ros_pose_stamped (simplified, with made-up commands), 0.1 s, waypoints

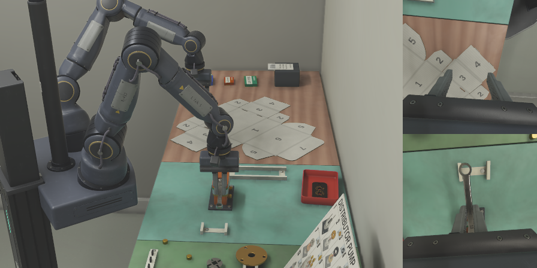R 329 -395 962, 0 -1 -100, -84 55 0, 11. L 491 41 1043, 0 0 -100, -82 57 0, 65. Base. Camera -436 -1711 1911, 42 79 -45, 87 -49 -3
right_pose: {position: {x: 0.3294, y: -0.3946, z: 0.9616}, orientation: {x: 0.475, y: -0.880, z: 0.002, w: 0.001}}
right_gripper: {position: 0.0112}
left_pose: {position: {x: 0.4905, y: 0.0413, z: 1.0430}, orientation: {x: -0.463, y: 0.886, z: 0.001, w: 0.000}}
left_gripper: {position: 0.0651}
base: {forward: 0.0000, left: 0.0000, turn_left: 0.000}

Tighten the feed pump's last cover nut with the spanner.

right_pose: {position: {x: 0.3167, y: -0.3837, z: 0.9627}, orientation: {x: 0.362, y: -0.932, z: -0.002, w: 0.000}}
right_gripper: {position: 0.0001}
left_pose: {position: {x: 0.4903, y: 0.0417, z: 1.0429}, orientation: {x: -0.469, y: 0.883, z: 0.000, w: -0.003}}
base: {forward: 0.0001, left: -0.0003, turn_left: 0.001}
